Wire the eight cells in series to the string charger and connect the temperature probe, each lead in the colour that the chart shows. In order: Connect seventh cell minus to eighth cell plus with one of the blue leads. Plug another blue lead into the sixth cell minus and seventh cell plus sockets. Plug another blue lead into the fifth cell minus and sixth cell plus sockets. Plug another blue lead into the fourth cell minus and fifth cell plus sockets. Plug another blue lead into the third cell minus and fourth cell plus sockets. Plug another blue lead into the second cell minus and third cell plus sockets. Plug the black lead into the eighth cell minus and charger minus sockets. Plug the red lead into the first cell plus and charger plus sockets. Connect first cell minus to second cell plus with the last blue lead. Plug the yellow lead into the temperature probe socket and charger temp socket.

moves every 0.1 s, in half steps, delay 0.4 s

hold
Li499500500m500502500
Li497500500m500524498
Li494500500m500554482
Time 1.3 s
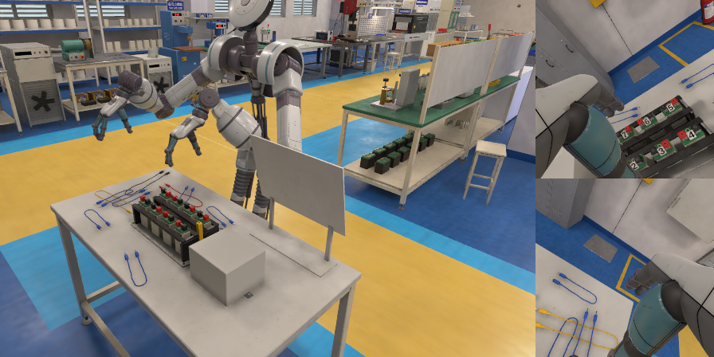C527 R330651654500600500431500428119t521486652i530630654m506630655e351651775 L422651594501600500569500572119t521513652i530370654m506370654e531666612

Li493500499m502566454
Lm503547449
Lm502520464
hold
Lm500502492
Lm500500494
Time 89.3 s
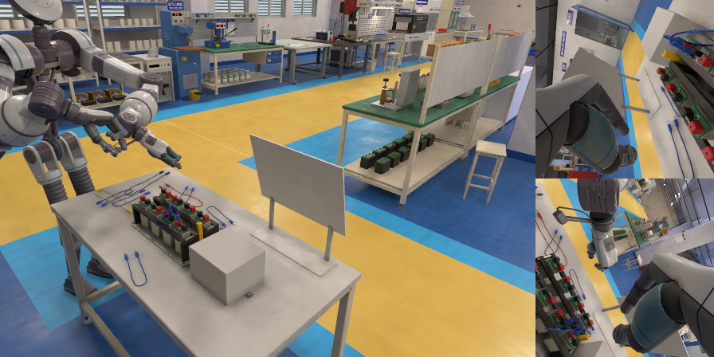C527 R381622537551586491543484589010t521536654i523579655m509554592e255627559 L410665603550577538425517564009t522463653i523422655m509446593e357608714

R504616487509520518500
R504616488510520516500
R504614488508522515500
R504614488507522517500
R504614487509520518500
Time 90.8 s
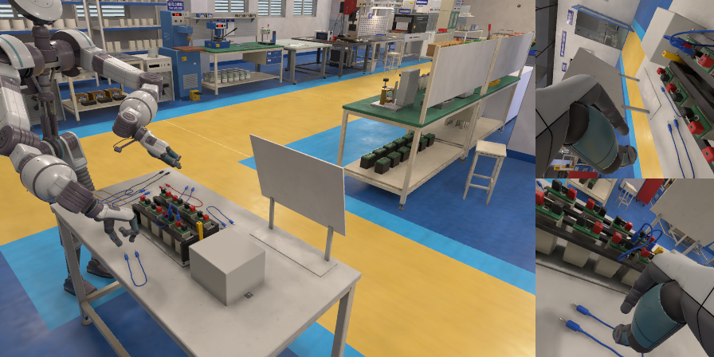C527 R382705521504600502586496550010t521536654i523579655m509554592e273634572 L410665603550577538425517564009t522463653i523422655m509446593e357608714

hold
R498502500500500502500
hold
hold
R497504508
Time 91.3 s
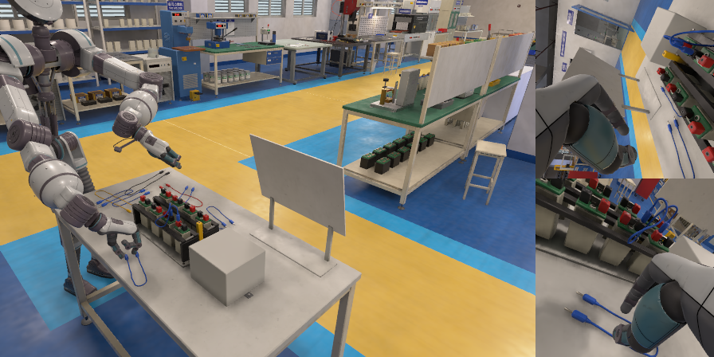C527 R382716521503600502587496549010t521536654i523579655m509554592e282629576 L410664603551577538425517564009t522463653i523422655m509446593e357608714

R489508518
R477520531
R471526540e418572495
R471530542
R476530535
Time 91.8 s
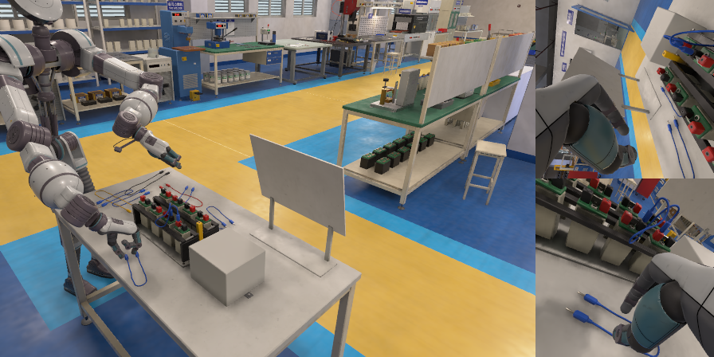C527 R382716522502600501587497549010t521536654i523579655m509554592e281630576 L410665603550577538425517564009t522463653i523422655m509446593e357608714

R484530524
R492528513
R497524504
R498522502
R498516500
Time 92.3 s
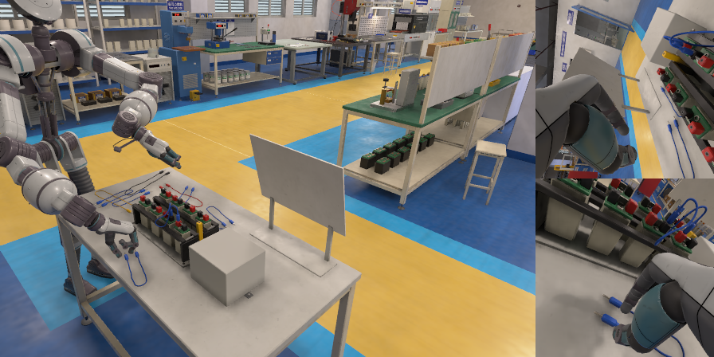C527 R375723531502600501587497549010t521536654i523579655m509554592e264647575 L409664603551577538425517564009t522463653i523422655m509446593e357608714

R500510500
R500508500
hold
hold
hold
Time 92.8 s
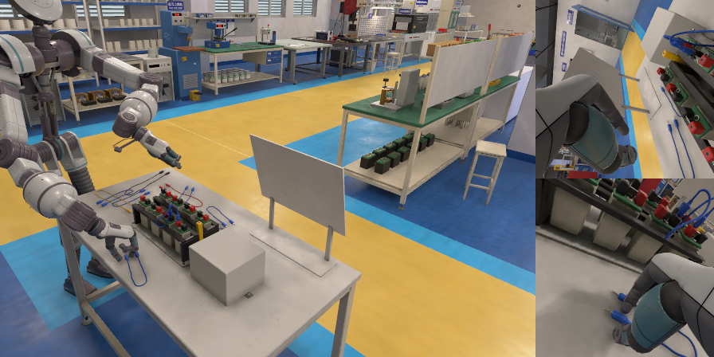C527 R374728532503600502587497548009t521537653i523579655m509554592e263649577 L410664603550577538425517564009t522463653i523422655m509446593e357608714

Rt500503500i500496500
Rt500506500i501493500
Ri501493500
Rt500506500i501493500
Rt500507499i501493499
Rt500507499i501493499
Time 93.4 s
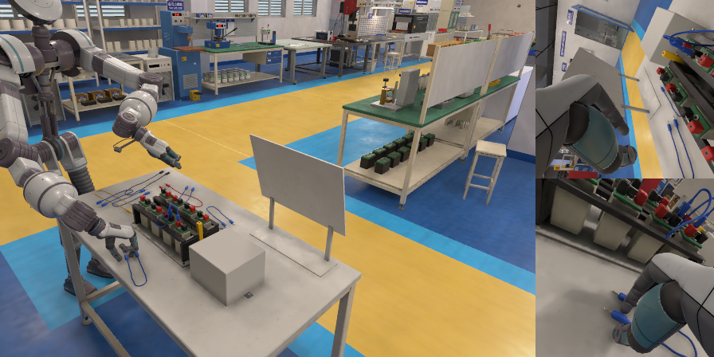C527 R374728532502600501587497548009t521537653i523578655m509554592e264648577 L409665603550577538425517564009t522463653i523422655m509446593e357608714

Rt500505499i500496499
Rt501510497i501492497m500500498
Rt501515495i502487495m500499496
Rt501516495i502487495
Rm500500496
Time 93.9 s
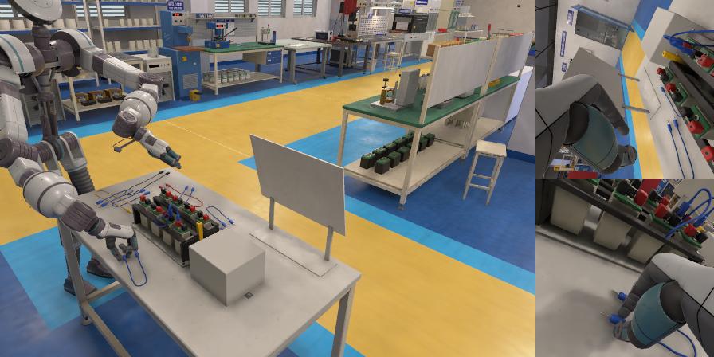C527 R374728532502600501587498548001t521540654i524570656m509554592e264648577 L409665603550577538425517564009t522463653i523422655m509446593e357608714

Rm500500496
Rt502515496i502487496m500500496
Rm500500496
hold
Rm500500496 Lt500501500i500499500
